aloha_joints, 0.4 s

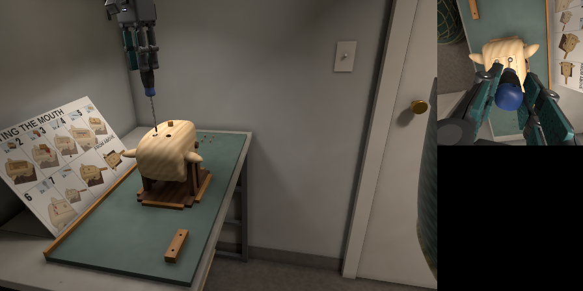R joints 129 41 47 101 -63 -72 -30, 752 -246 1232, 0 0 -100, 96 -27 0, 31. Torso joints 813. Base. Camera 293 341 1329, 37 -83 -42, -92 -39 -4
[2.257, 0.721, 0.815, 1.770, -1.108, -1.253, -0.518, 0.28, 0.813, 0.000, 0.000, 0.000]

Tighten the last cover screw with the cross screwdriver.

[2.191, 0.768, 0.918, 1.776, -1.166, -1.315, -1.336, 0.00, 0.813, 0.000, 0.000, 0.000]
